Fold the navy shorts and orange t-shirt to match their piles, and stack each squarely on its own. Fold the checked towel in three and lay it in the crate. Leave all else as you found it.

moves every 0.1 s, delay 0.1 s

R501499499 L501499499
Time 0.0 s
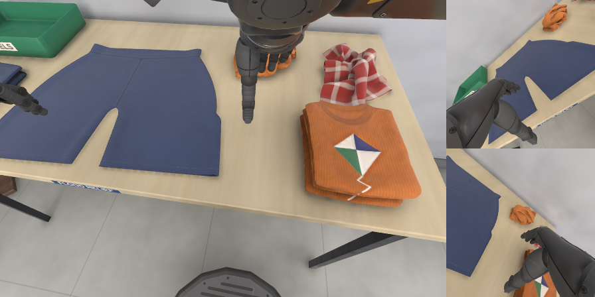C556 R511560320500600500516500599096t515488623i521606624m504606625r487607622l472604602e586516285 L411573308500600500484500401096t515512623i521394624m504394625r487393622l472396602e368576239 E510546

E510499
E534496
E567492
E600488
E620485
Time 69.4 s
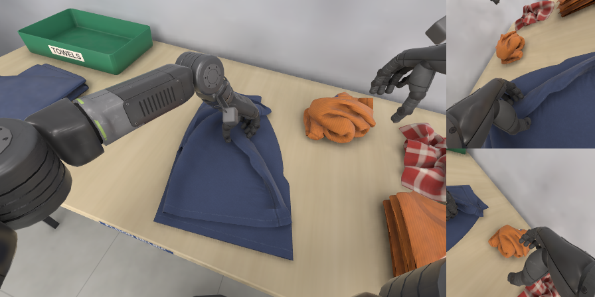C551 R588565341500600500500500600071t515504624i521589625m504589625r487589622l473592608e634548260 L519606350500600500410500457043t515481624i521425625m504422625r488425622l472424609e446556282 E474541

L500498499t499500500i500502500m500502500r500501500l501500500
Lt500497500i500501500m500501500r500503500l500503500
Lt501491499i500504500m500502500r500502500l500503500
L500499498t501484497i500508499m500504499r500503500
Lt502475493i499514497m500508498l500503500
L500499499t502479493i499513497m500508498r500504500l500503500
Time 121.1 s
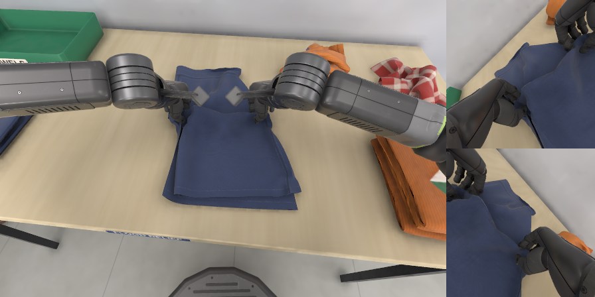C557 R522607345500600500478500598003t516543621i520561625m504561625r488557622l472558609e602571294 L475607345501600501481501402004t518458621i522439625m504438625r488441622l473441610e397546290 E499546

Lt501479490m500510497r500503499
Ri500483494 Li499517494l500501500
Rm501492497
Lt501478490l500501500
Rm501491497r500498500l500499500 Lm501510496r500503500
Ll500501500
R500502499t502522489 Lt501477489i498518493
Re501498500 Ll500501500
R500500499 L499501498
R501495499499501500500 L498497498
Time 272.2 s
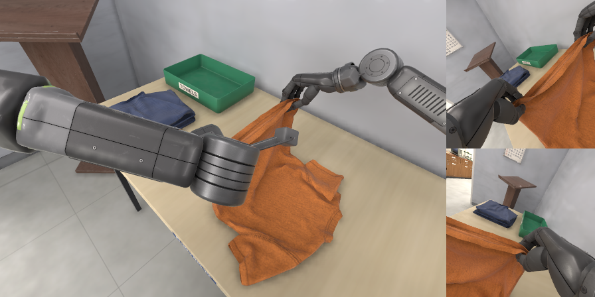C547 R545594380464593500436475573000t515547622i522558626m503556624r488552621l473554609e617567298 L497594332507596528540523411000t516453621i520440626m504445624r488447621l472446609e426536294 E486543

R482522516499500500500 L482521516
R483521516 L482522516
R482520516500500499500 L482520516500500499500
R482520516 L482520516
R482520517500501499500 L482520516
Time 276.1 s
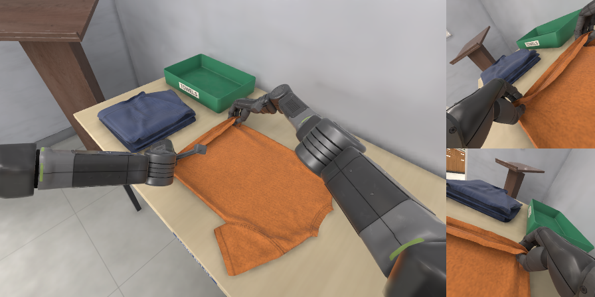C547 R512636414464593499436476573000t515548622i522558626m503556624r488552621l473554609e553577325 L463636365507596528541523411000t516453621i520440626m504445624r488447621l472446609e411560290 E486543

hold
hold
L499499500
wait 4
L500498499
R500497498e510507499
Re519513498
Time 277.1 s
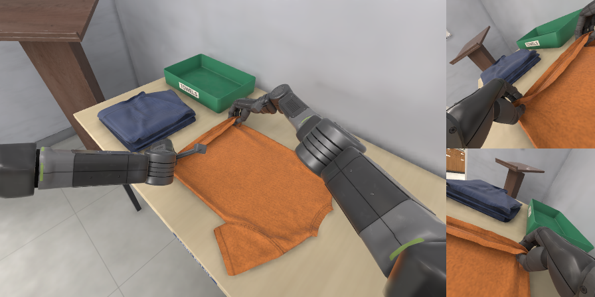C547 R512636415464593499436476573000t515548622i522558626m503556624r488552621l473554609e553577325 L463636365507596528541523411000t516453621i520440626m504445624r488447621l472446609e411560290 E486543

Re522515499 Le498503501
Re520513500 L499497499e497503501
Re518513500 Le496505502
R499497498e517513501 Le496506502
Re516513502 Le496507502
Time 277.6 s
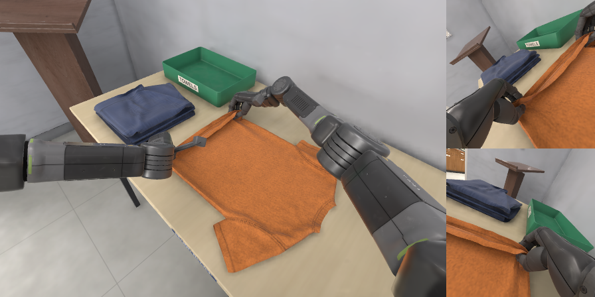C548 R513631412464593499436476573000t515548622i522558626m503556624r488552621l473554609e564579322 L463630363507596528541523411000t516453621i520440626m504445624r488447621l472446609e410556289 E486543

Re515513502 Le495507503
Re514514503 Le495508503
Re513514503 L500498499e495508503
Re512513504 Le495508503
Re511512504 Le495508503
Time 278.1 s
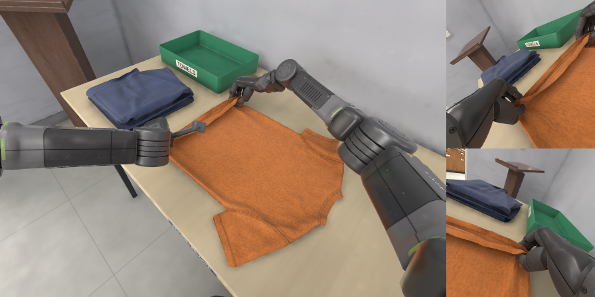C550 R514621407465593499436476573000t515548622i522558626m503556624r488552621l473554609e574577319 L465620358507596528540523411000t516453621i520440626m504445624r488447621l472446609e408549285 E486543

Re510512504 Le495508503
Re509511504 Le496508503
Re507510504 L499499499e496508503
Re505509503 L499499499e497507503
Re504508503 Le497507502
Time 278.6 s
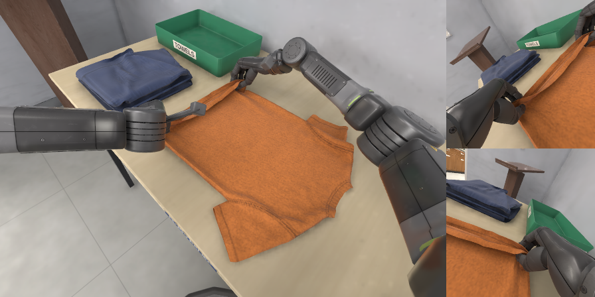C552 R516610402464593500436476573000t515548622i522558626m503556624r488552621l473554609e582573315 L466610353507596528540523411000t516453621i520440626m504445624r488447621l472446609e407543282 E486543

R499499498 L500500499
Re501505502 L499500499e499505502
R499499499
hold
hold
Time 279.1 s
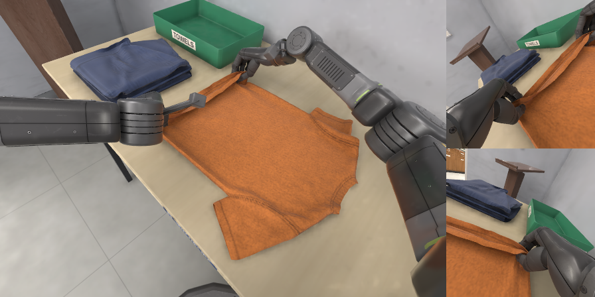C553 R517607400464593499436476573000t515548622i522558626m503556624r488552621l473554609e585572314 L467606351507596528540523411000t516453621i520440626m504445624r488447621l472446609e406542280 E486543

hold
R500500498 L500500499
hold
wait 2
R497499500 L498499500
R496499502501500501500t503517492i498484494m501495498r500501500l500501500 L496499502501500501500t502484492i500516494m501505498r500499500l500499500
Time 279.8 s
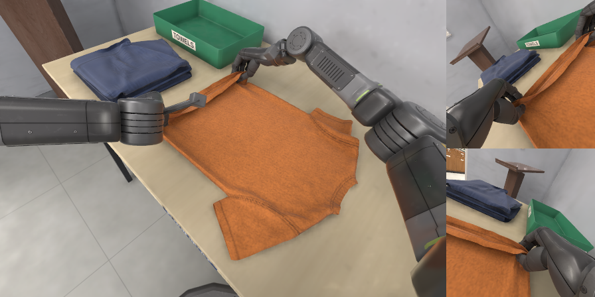C553 R517607400464593500436476573000t515548622i522558626m503556624r488552621l473554609e585572314 L467607351507596528540523411000t516453621i520440626m504445624r488447621l472446609e406542281 E486543

R495499503t501501499i499494497m501501500r500507500l499507500 L495499503t501499499i500506497m500498499r500494501l500494500
R495499502501501501500t500491502i499498499m501502501l500506500 L495500503501500501500t499510503i500502500m500496501r500493500
R494498502501500501500t500482503i499506499m500508501r500511500l500508500 L495499503501500501500t499519504i500494500m500490501r500489500l500488500
R495499502501500501500t500485503i499501500m500503501r500503500l500503500 L495499502501500501500t499516503i500498500m500495501r500496500l500495500
R495499502501500502500t500486501i500507500m500507500r500506500l500507500 L496499502502500501500t500514501i500492500m500493500r500493500l500492500
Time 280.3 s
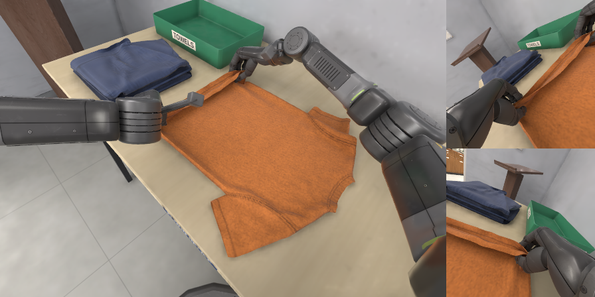C553 R514607402463593501437474573004t515540623i521558625m504559625r487559621l473560609e582572315 L465607353505596529540524412006t515461623i521441625m504440625r488440621l472439609e406542280 E486543

R496498502502500502500t500496500i500502500m500501500r500502500l500504500 L496499503502500502500t500503500i500499500m500499500r500499500l501498500
R496498502t500494500i500507500m500507500r500508500l500508500 L496499503502500502500t500505500i500494500m500494500r500493500l501493500
R496497503502500501500t500499500i500502500m500502500r500503500l500503500 L496498503502500502500t500501500i500498500m500498500r500497500l500497500
R496497503502500502500t500494500i500507500m500507500r500507500l500507500 L496498502t500507500i500492500m500492500r500491500l500492500
R496497502502500502500t500499500i500502500m500502500r500502500l500502500 L496497502502500502500t500502500i500498500m500498500r500498500l500498500
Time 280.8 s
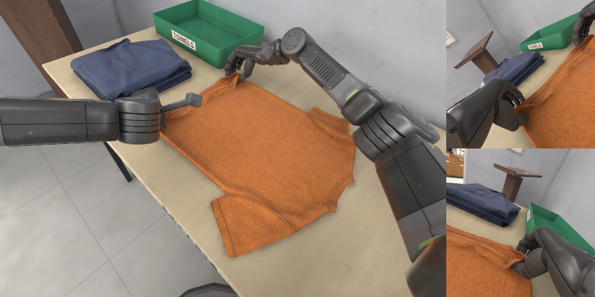C553 R512606404460592503438470572025t515527624i521566625m504567625r487567621l472569609e580573315 L463606355502595532539528412026t515474624i521433625m504432625r488432622l473430609e406542280 E486543

R496496501502500502500t500493500i500507500m500507500r500507500l500507500 L496496502502500502500t500506500i500494500m500494500r500494500l500494500
R497495501502501502500i500505500l500506500 L497496502502500502500
R498496501t500495500l500505500
R499498500501500500500 L499498499
hold
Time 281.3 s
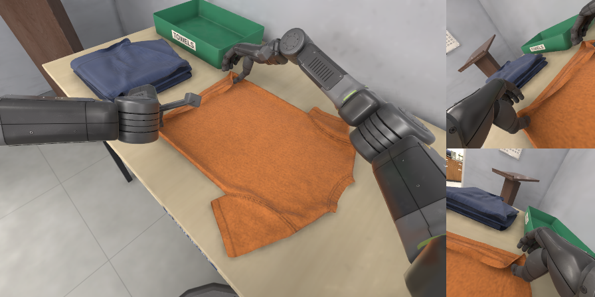C553 R511605405457590506439466572038t515520624i521574625m504574625r487574621l472577609e579574315 L462605357499594534538532413039t515480624i521426625m504426625r488426622l472423609e406542280 E486543

hold
hold
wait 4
R498492499t500499500i500501500m500501500r500501500l500501500 L499492500t500501500i500499500m500499500r500499500l500499500
R497483500t500498500i500502500m500502500r500502500l500502500 L498484501t500502500i500498500m500498500r500498500l500498500
R497473500 L497473501e498484496
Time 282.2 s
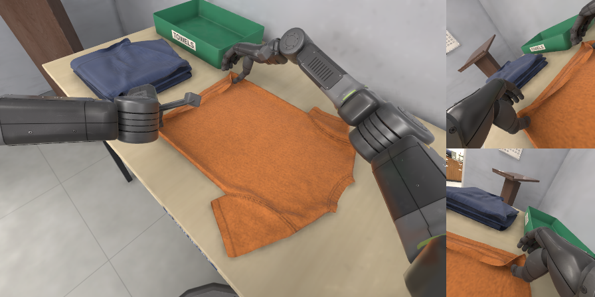C553 R511605405457590506439466572040t515520624i521574625m504574625r487575621l472577609e579573316 L461604356500594534538532413040t515480624i521426625m504426625r487425622l472423609e406542280 E486543

R498468499t500497500i500502500m500502500r500502500l500502500 L498468500t500503500i500498500m500498500r500498500l500498500e498480495
R500464499 L499464499e499481495
R503463498t500498500i500502500m500502500r500502500l500502500 L501464496t500502500i500498500m500498500r500498500l500498500e499480494
R506464495r500502500 L503465493
R508466493t500498500i500502500m500502500r500502500l500502500 L505466490t500502500i500498500m500498500r500498500l500498500
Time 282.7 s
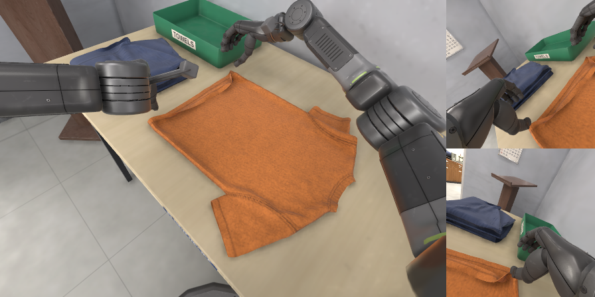C554 R511586405457590506439466572046t515516624i521577625m504577625r487578621l472580609e581564317 L461586356500594534538532413046t515484624i521423625m504422625r487422622l472420609e405529276 E486543

R510470492 L505470489
R510474492r500501500e510487498 L506475489
R508481493i500501500m500501500 L505482490i500499500r500499500
R505487495 L503487493
R502493497 L501493496
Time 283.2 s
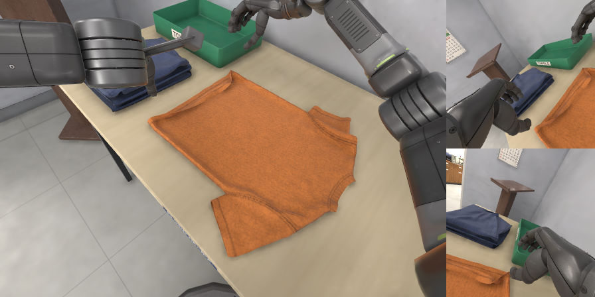C554 R515574403457590507439466572049t514515624i521579625m504579625r487579621l472581609e585559316 L464574352500594534538532413049t515485624i521421625m504421625r487421622l472419610e405524275 E486543

hold
hold
hold
R496502493501501500500 L499498497
R493506487502503499500 L499497495
